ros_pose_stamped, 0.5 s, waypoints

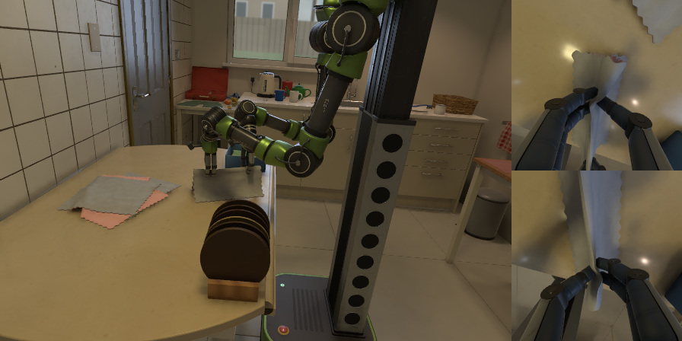R 354 -77 877, 0 0 -100, 40 -91 0, 0, tips 0 -8 146, 12 6 147, -12 7 147. L 500 -13 876, 0 0 -100, 40 -92 0, 0, tips 0 7 146, 12 -6 147, -12 -7 147. Base. Camera 273 1120 1342, 4 -93 -36, -100 -6 6
right_pose: {position: {x: 0.3537, y: -0.0771, z: 0.8768}, orientation: {x: -0.978, y: -0.207, z: -0.003, w: 0.001}}
right_gripper: {position: 0.0000}
right_thumb: {thumb_x: 0.0000, thumb_y: -0.0080, thumb_z: 0.1458}
right_index: {index_x: 0.0115, index_y: 0.0061, index_z: 0.1470}
right_middle: {middle_x: -0.0115, middle_y: 0.0069, middle_z: 0.1469}
left_pose: {position: {x: 0.5001, y: -0.0133, z: 0.8762}, orientation: {x: 0.979, y: 0.203, z: 0.000, w: 0.001}}
left_gripper: {position: 0.0000}
left_thumb: {thumb_x: 0.0000, thumb_y: 0.0074, thumb_z: 0.1460}
left_index: {index_x: 0.0115, index_y: -0.0058, index_z: 0.1469}
left_middle: {middle_x: -0.0115, middle_y: -0.0071, middle_z: 0.1474}
base: {forward: 0.0000, left: 0.0000, turn_left: 0.000}

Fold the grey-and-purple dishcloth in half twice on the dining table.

right_pose: {position: {x: 0.3270, y: -0.0213, z: 0.9229}, orientation: {x: -0.977, y: -0.212, z: -0.002, w: 0.001}}
right_thumb: {thumb_x: 0.0000, thumb_y: 0.0169, thumb_z: 0.1316}
right_index: {index_x: 0.0115, index_y: -0.0129, index_z: 0.1370}
right_middle: {middle_x: -0.0115, middle_y: -0.0122, middle_z: 0.1374}
left_pose: {position: {x: 0.4733, y: 0.0455, z: 0.9218}, orientation: {x: 0.978, y: 0.211, z: 0.000, w: -0.001}}
left_thumb: {thumb_x: 0.0000, thumb_y: -0.0172, thumb_z: 0.1318}
left_index: {index_x: 0.0115, index_y: 0.0135, index_z: 0.1369}
left_middle: {middle_x: -0.0115, middle_y: 0.0140, middle_z: 0.1370}
base: {forward: -0.0002, left: 0.0000, turn_left: 0.000}
